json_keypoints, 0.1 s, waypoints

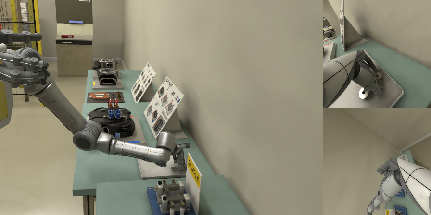R 528 -142 673, 67 74 -5, 66 -63 -40, 104, tips 9 -10 133, 25 112 135, 7 113 135, -11 113 131. L 603 649 8, 32 13 -94, 30 -95 -3, 11, tips 16 -31 122, 18 -70 124, 7 -47 77, -11 -44 68. Base. Camera 989 -608 790, -36 87 -35, 92 40 5
{"right": {"points": [447.6, -231.0, 678.3, 487.4, -103.4, 697.6, 569.5, -181.5, 647.9], "thumb": [8.8, -10.0, 133.1], "index": [24.9, 112.2, 134.9], "middle": [6.5, 112.7, 135.3], "ring": [-11.4, 113.1, 131.3]}, "left": {"points": [564.9, 633.4, 120.3, 608.1, 634.3, 7.2, 598.5, 664.3, 8.2], "thumb": [16.5, -30.9, 121.9], "index": [17.9, -70.2, 123.7], "middle": [7.1, -47.1, 76.9], "ring": [-10.8, -43.6, 68.1]}, "base": [0.0, 0.0, 0.000]}

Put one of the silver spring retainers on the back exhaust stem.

{"right": {"points": [447.9, -230.3, 678.3, 487.6, -102.8, 697.6, 569.8, -180.8, 648.0]}, "left": {"points": [564.4, 633.1, 120.3, 606.8, 636.2, 7.2, 597.8, 663.5, 8.2], "thumb": [16.4, -32.0, 122.0], "index": [18.2, -67.9, 123.0], "middle": [7.1, -47.1, 75.9], "ring": [-10.8, -44.6, 66.7]}}
